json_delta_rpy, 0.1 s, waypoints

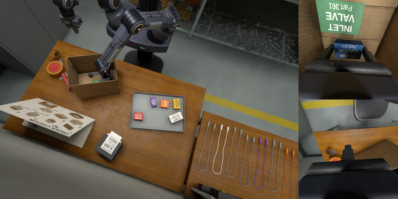R 282 -351 1022, 1 0 -100, 0 100 0, 0. L 472 -92 827, 0 0 -100, -89 -46 -1, 91. Base. Camera 888 269 1937, -33 -4 -94, -30 95 6

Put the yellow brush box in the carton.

{"right": {"position": {"x": 0.1, "y": 0.4, "z": 0.3}}, "left": {"position": {"x": 0.0, "y": 0.0, "z": 40.0}, "rotation": {"roll": 0.0, "pitch": 0.3, "yaw": 0.0}}, "base": {"forward": -0.1, "left": 0.3, "turn_left": 0.0}}
